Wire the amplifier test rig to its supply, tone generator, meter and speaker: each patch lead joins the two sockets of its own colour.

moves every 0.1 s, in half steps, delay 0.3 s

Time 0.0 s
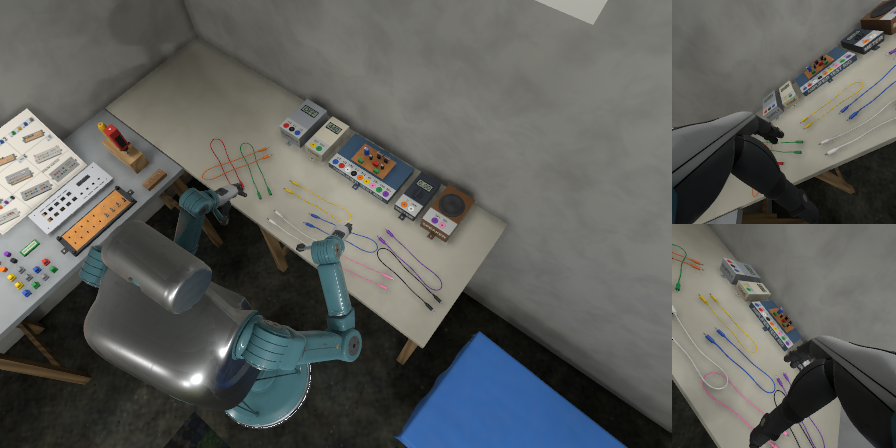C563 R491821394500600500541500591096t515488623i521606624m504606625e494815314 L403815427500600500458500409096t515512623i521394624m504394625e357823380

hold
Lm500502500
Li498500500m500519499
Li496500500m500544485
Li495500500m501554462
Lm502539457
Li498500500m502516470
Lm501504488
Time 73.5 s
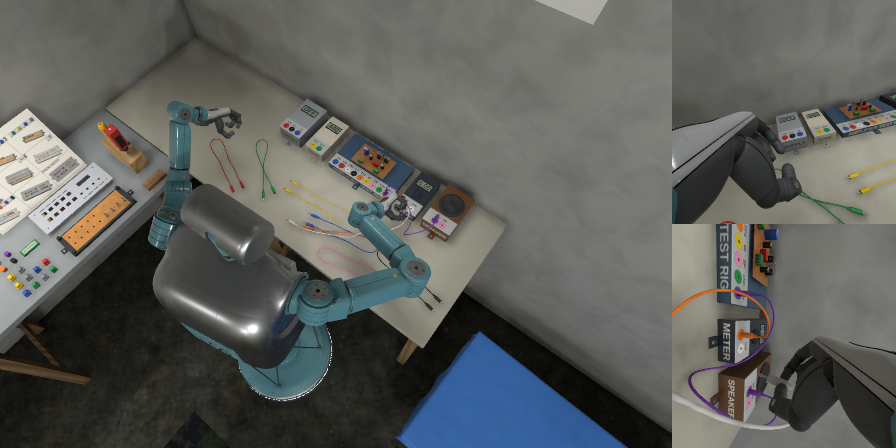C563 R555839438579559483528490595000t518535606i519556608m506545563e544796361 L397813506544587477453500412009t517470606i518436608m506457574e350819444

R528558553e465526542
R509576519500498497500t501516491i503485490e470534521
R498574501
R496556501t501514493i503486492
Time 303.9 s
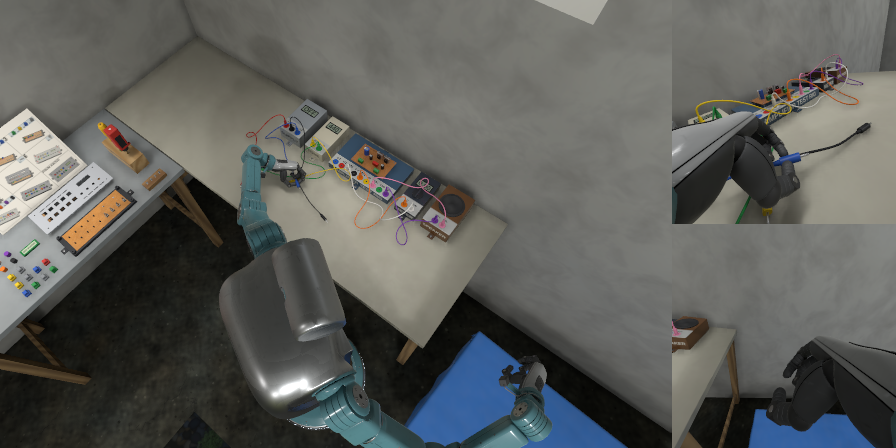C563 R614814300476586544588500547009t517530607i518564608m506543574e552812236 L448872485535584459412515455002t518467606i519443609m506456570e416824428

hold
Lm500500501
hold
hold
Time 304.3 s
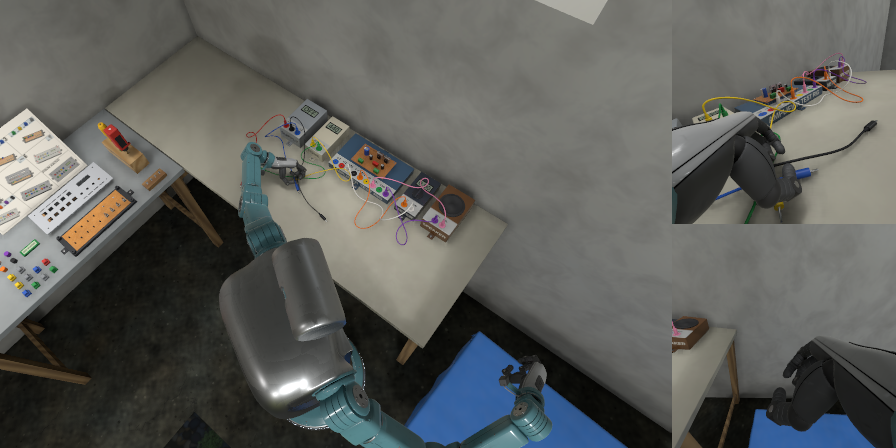C563 R614814300476586544588500547009t517530607i518564608m506543574e552812236 L447872488535584459412515455010t518471607i518436608m506456573e417820432

L502472499500498500500
L505448493498496501500
L516450473498490504500
L530466452497484505500
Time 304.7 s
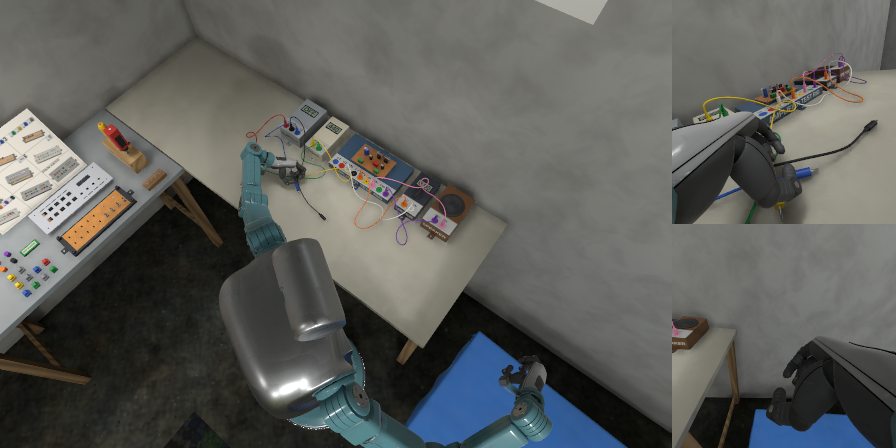C563 R614814300476586544588500547009t517530607i518564608m506543574e552812236 L447872488535584459412515455010t518471607i518435608m506457574e417821431

L541486432495478507500
L548500421494472508500
L553508414494468508500
L554510413494468508500
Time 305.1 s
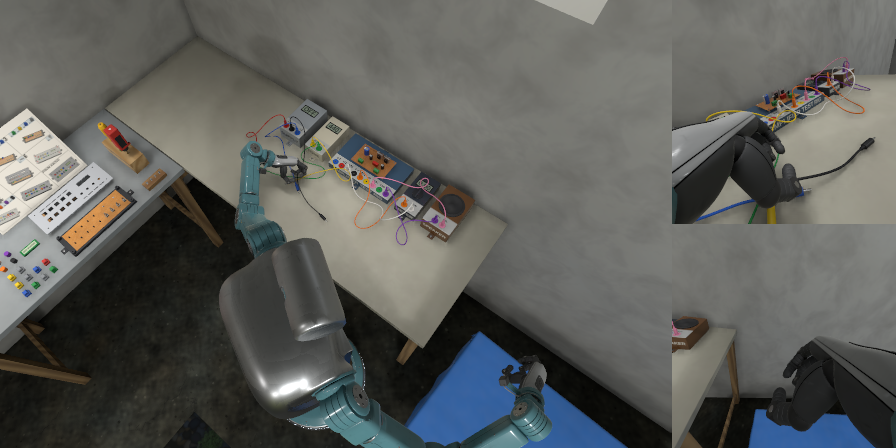C563 R614814300476586544588500547009t517530607i518564608m506543574e552812236 L452863481535585462416511447010t518471607i518435608m506457574e413832416

L554516419495470507500e525542398
L550524427495474507500e530532407
L542532442495482504500e519518428
L531540460498490501500e499506450
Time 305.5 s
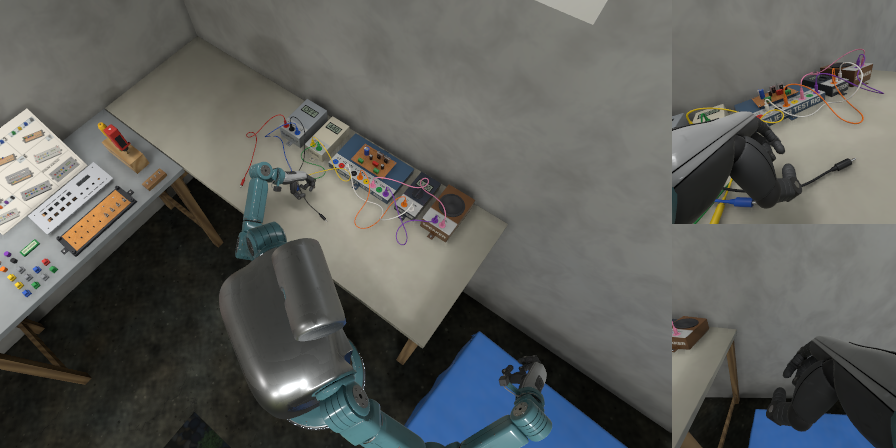C563 R614814300476586544588500547009t517530607i518564608m506543574e552812236 L463865463538586466429503429010t518471607i518435608m506457574e415843393

L518534479e490500474
L506518492500500500500
hold
L500500500
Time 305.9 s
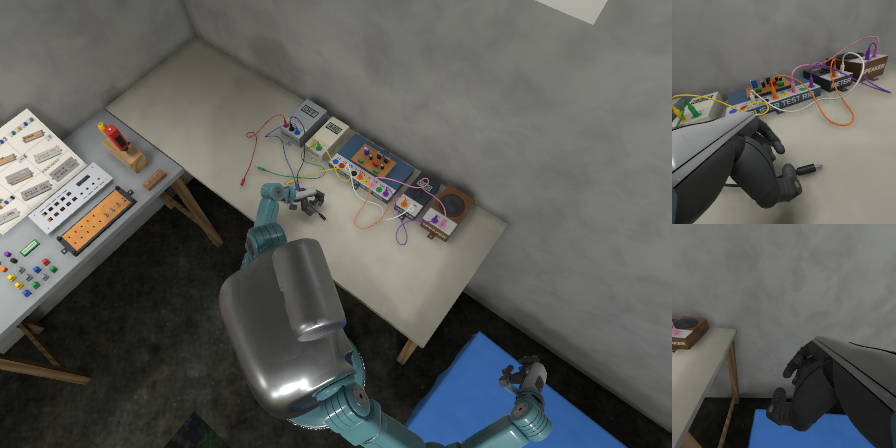C563 R614814300476586544588500547009t517530607i518564608m506543574e552812236 L470871453539587469438500421010t518471607i518435608m506457574e417845383

hold
L503506497e494498500
L509520492500502500500e483494496
L511528488e476490497
L508530491e473488500
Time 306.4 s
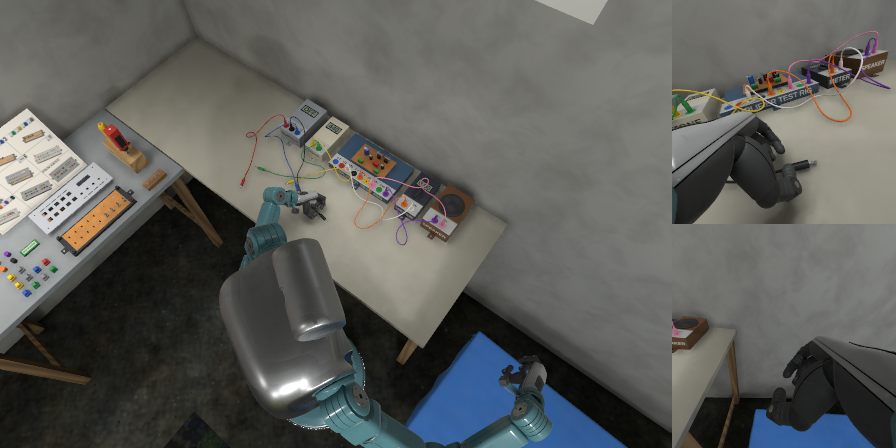C563 R614814300476586544588500547009t517530607i518564608m506543574e552812236 L471873452539587469438500421010t518471607i518435608m506457574e416845381

L503526495e476488503
L502520499e481492506
L500514500e490496504
hold
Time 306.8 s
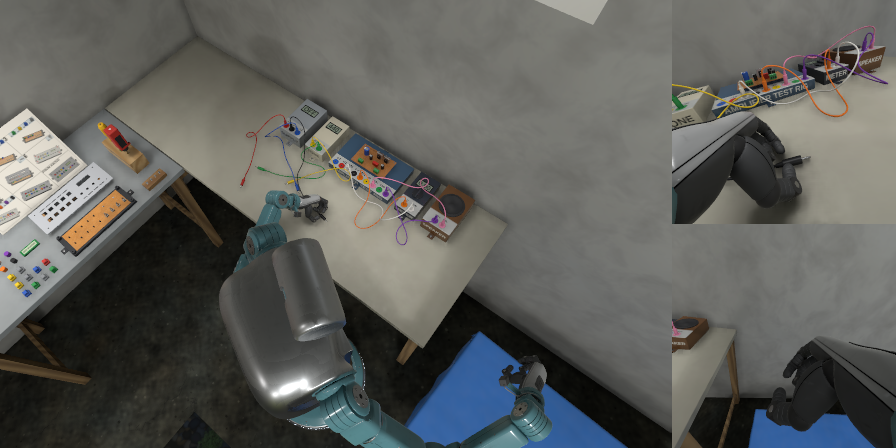C563 R614814300476586544588500547009t517530607i518564608m506543574e552812236 L473878450539587469438500422010t518471607i518435608m506457574e412843381

Lt499499500
hold
hold
Lt499495500i500505500
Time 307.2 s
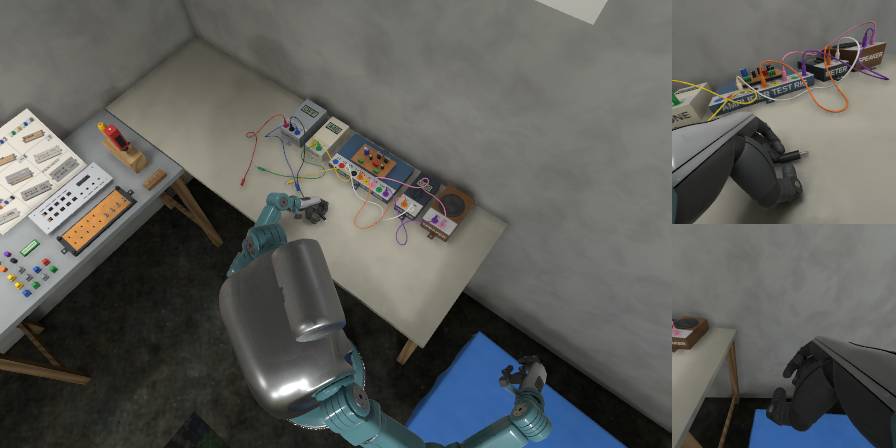C563 R614814299476586544588500547009t517530607i518564608m506543574e552812236 L473880450539587469438500422010t518471606i518436607m506457574e409842382

hold
hold
Li500504500
Lt499498500i500504500
Lt499498500i500500501
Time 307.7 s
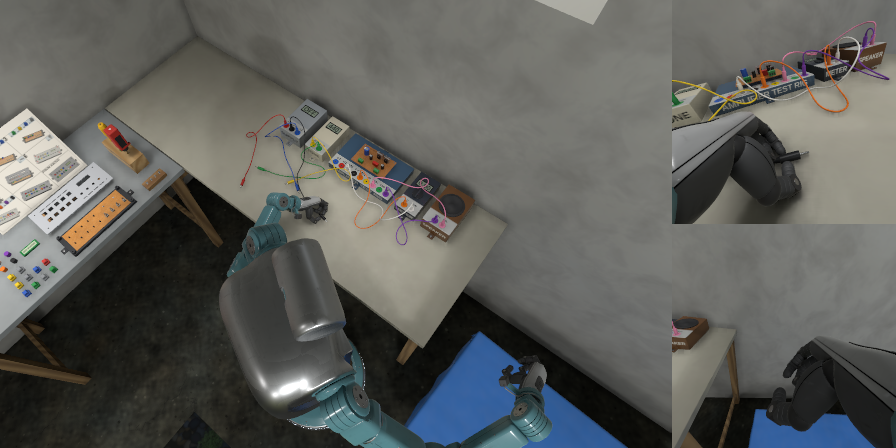C563 R614814300476586544588500547009t517530607i518564608m506543574e552812236 L473880450539587469438500422004t518467606i518439607m506457574e409842382

Lt499500500i500501500
Lt500498499i501503499m500500498
L499502498i501504499m500500497
L499498498t499497499m500500497e488494505
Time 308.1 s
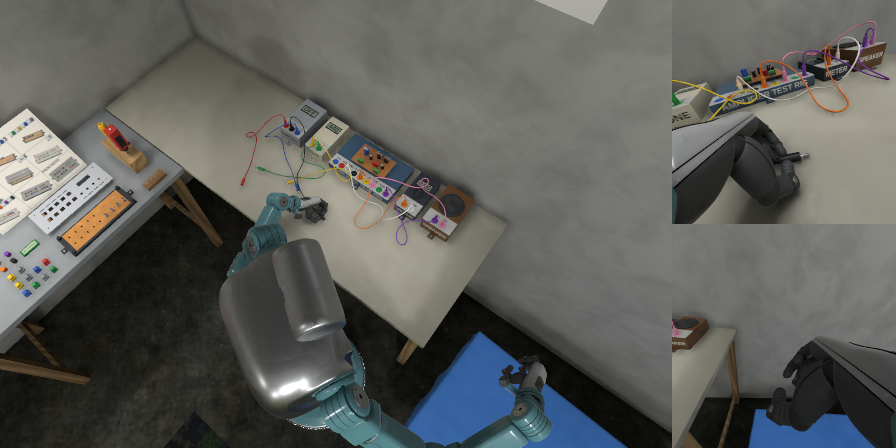C563 R614814299476586544588500547009t517530607i518564608m506543574e552812236 L473880450539587469438500422002t518466606i518442608m506457574e409842382

L500494500m500500497e481490509
L502488499t500498499i500502499m500500497e479488510
L500482500m500500497e485490508
L500478500
